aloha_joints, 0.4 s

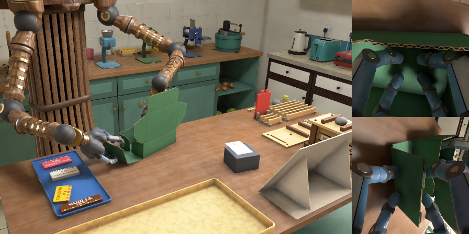R joints 60 35 -65 83 88 -92 -37, 656 -209 63, -2 83 -55, 70 41 59, 62, tips 0 -41 179, 40 0 179, 0 41 179, -41 -1 179. L joints 37 66 -101 97 70 -72 19, 643 38 25, 0 -21 -98, -72 68 -15, 43, tips 0 30 178, 31 0 179, 0 -32 179, -31 1 178. Torso joints 369. Base. Camera 1764 -1062 807, -61 69 -39, 75 67 2
[0.639, 1.158, -1.761, 1.700, 1.223, -1.256, 0.336, 0.22, 0.000, 0.030, 0.178, 0.031, 0.000, 0.179, 0.000, -0.032, 0.179, -0.031, 0.001, 0.178, 1.055, 0.610, -1.138, 1.444, 1.537, -1.597, -0.644, 0.32, 0.000, -0.041, 0.179, 0.040, 0.000, 0.179, 0.000, 0.041, 0.179, -0.041, -0.001, 0.179, 0.369, 0.000, 0.000, 0.000]

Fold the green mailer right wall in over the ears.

[0.647, 1.140, -1.770, 1.688, 1.220, -1.235, 0.317, 0.29, 0.000, 0.044, 0.183, 0.031, 0.000, 0.178, 0.000, -0.032, 0.178, -0.047, -0.002, 0.184, 1.033, 0.676, -1.211, 1.628, 1.389, -1.590, -0.417, 0.32, 0.000, -0.041, 0.179, 0.041, 0.000, 0.179, 0.000, 0.041, 0.179, -0.041, 0.000, 0.179, 0.367, 0.000, 0.000, 0.000]
